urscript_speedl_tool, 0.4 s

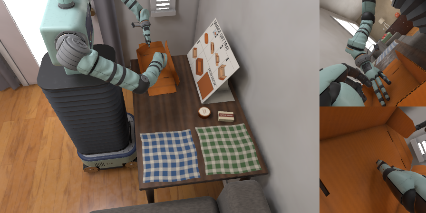R 6 1061 1067, 27 96 -7, -23 13 97, 25, tips 46 87 62, 22 120 82, 4 129 86. L -83 983 1251, 13 88 -45, -25 47 85, 45, tips 13 0 101, 13 -78 102, 5 -36 62. Base. Camera 1063, -1 79 61, 100 1 0

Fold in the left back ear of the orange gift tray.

speedl(in_tool([0.000, 0.000, 0.000, 0.00, 0.00, 0.00]), a=5) # right
rq_move(225) # right
set_thumb([0.000, 0.000, 0.000]) # right
set_index([0.002, 0.001, -0.001]) # right
set_middle([0.000, 0.000, 0.000]) # right
speedl(in_tool([-0.115, 0.015, -0.035, -0.06, -0.07, -0.13]), a=5) # left
rq_move(115) # left
set_thumb([0.000, 0.000, 0.000]) # left
set_index([0.000, 0.000, 0.000]) # left
set_middle([0.000, 0.000, 0.000]) # left
set_base([0.000, 0.000, 0.000])
